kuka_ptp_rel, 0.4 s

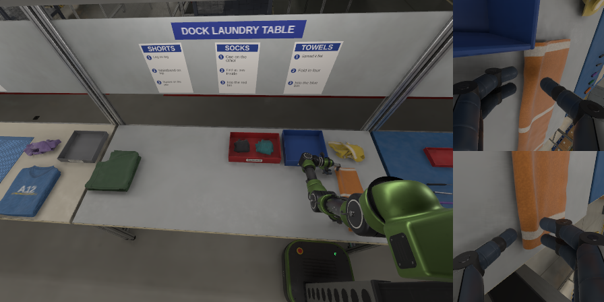R joints -64 -2 96 -1 -97 154, 242 14 50, 0 -68 -73, 0 -73 68, 28, tips 0 -23 146, 12 22 147, -12 22 146. L joints 0 20 52 83 -88 72, 559 22 48, 1 -68 -73, 1 -73 68, 29, tips 0 24 146, 12 -22 147, -12 -22 147. Torso joints 706. Base. Camera -117 603 1248, 55 9 -83, 8 -100 -5

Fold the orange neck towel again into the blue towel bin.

R: PTP_REL {A1 3.80, A2 -5.73, A3 13.72, A4 4.82, A5 0.63, A6 -2.78}
R: GRIP(27.9)
L: PTP_REL {A1 -0.37, A2 -0.42, A3 11.33, A4 -8.97, A5 -0.31, A6 10.98}
L: GRIP(28.1)
